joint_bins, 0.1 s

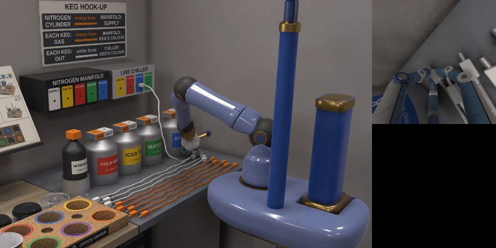R joints -8 65 -44 93 -1 7 -115, 588 -351 17, 25 -66 -71, -24 67 -70, 17, tips 0 -17 146, 15 7 146, -15 7 147. Torso joints 582. Base. Camera -568 1346 702, 56 -79 -26, -81 -58 2

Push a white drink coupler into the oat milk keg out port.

128 128 128 128 128 128 128 13 128 132 126 123 125 126 133 125 125 128 128 128 128
